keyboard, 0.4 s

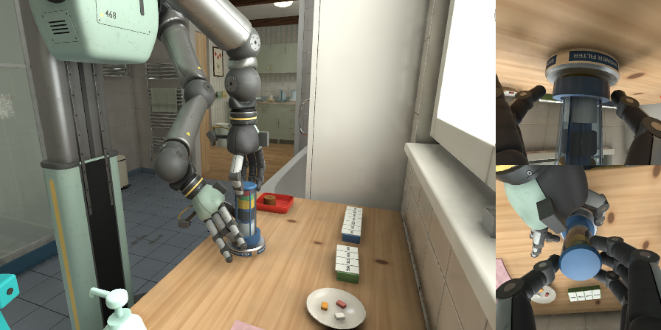R -7 227 662, 2 100 1, 37 -1 93, 44, tips 0 -29 143, 23 22 145, 0 33 146, -23 23 145. L -15 343 660, 71 70 -5, 7 0 100, 83, tips 0 51 145, 23 -98 133, 0 -49 147, -23 -101 131. Base. Camera 385, 0 25 97, 100 0 0

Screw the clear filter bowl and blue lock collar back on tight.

R> x15 L> f1 w1 q5 x14 thumb 0 -4 0 middle 0 6 0 ring 0 1 1
